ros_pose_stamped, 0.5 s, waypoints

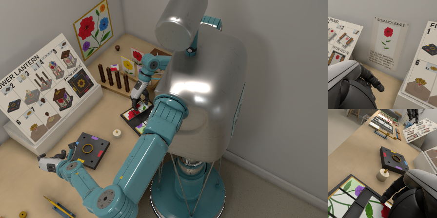R 286 -51 77, -14 8 -99, 49 87 0, 28, tips 15 16 124, 15 75 125, 7 45 63. L 461 371 204, 44 -65 -61, -83 -56 0, 39, tips 15 -10 125, 15 -83 126, 6 -44 74. Base. Camera -170 765 1279, 23 -56 -80, -93 -36 -2
right_pose: {position: {x: 0.2859, y: -0.0514, z: 0.0766}, orientation: {x: -0.250, y: -0.965, z: -0.021, w: 0.080}}
right_gripper: {position: 0.0285}
right_thumb: {thumb_x: 0.0147, thumb_y: 0.0161, thumb_z: 0.1245}
right_index: {index_x: 0.0154, index_y: 0.0745, index_z: 0.1250}
right_middle: {middle_x: 0.0066, middle_y: 0.0445, middle_z: 0.0630}
left_pose: {position: {x: 0.4615, y: 0.3713, z: 0.2041}, orientation: {x: 0.793, y: -0.422, z: 0.388, w: 0.204}}
left_gripper: {position: 0.0385}
left_thumb: {thumb_x: 0.0148, thumb_y: -0.0101, thumb_z: 0.1246}
left_index: {index_x: 0.0152, index_y: -0.0833, index_z: 0.1257}
left_middle: {middle_x: 0.0063, middle_y: -0.0439, middle_z: 0.0745}
base: {forward: 0.0000, left: 0.0000, turn_left: 0.000}

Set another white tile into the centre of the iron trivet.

right_pose: {position: {x: 0.2784, y: -0.0438, z: 0.0560}, orientation: {x: -0.250, y: -0.965, z: -0.021, w: 0.080}}
right_gripper: {position: 0.0137}
right_thumb: {thumb_x: 0.0158, thumb_y: 0.0247, thumb_z: 0.1236}
right_index: {index_x: 0.0161, index_y: 0.0672, index_z: 0.1238}
right_middle: {middle_x: 0.0066, middle_y: 0.0446, middle_z: 0.0631}
left_pose: {position: {x: 0.4615, y: 0.3712, z: 0.2038}, orientation: {x: 0.793, y: -0.422, z: 0.388, w: 0.204}}
left_gripper: {position: 0.0390}
left_thumb: {thumb_x: 0.0147, thumb_y: -0.0102, thumb_z: 0.1246}
left_index: {index_x: 0.0153, index_y: -0.0835, index_z: 0.1257}
left_middle: {middle_x: 0.0063, middle_y: -0.0439, middle_z: 0.0746}
base: {forward: -0.0003, left: 0.0002, turn_left: 0.000}
